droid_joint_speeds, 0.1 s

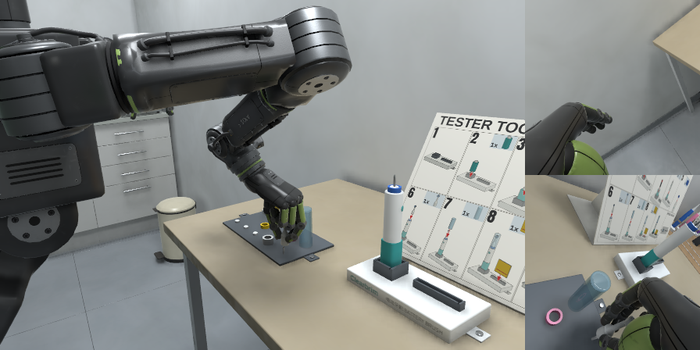R joints 97 23 -122 117 -116 94 -27, 414 -145 52, 0 0 -100, 58 -82 0, 8, tips 15 34 124, 23 57 125, 6 57 126, -10 40 63, -21 39 57. L joints 51 114 -46 118 99 -53 12, 355 470 252, 0 0 -100, -100 0 0, 96, tips 15 12 123, 21 -106 124, 4 -106 125, -13 -107 122, -28 -104 102. Torso joints 425. Base. Camera 17 -721 379, 50 82 -28, 84 -53 -5

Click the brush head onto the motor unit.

[0.39, 0.45, 0.06, 0.14, 0.14, -0.02, -0.45, 1.00, 0.000, 0.001, -0.010, 0.000, 0.000, 0.000, 0.000, 0.000, 0.000, 0.000, 0.000, 0.000, 0.005, -0.010, -0.005, 0.00, 0.00, 0.00, 0.00, 0.00, 0.00, 0.00, 0.00, 0.000, 0.000, 0.000, 0.000, 0.000, 0.000, 0.000, 0.000, 0.000, 0.000, 0.000, 0.000, 0.000, 0.000, 0.000, 0.000, 0.000, 0.000, 0.00]
